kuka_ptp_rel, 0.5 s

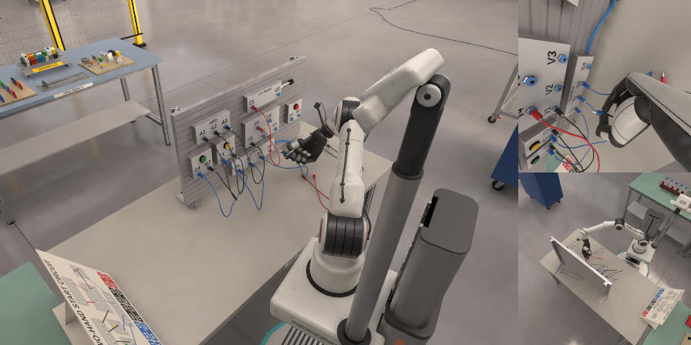R joints 69 49 76 17 93 -7, 475 -449 151, 52 84 -18, 24 -34 -91, 0, tips 25 52 154, 26 78 157, 10 64 89, -14 61 80, -31 59 72. Torso joints 531. Base. Camera -100 718 1093, 40 -67 -63, -85 -52 1

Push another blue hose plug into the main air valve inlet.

PTP_REL {A1 -2.49, A2 0.55, A3 -5.62, A4 -3.84, A5 5.81, A6 26.26}
GRIP(0.4)
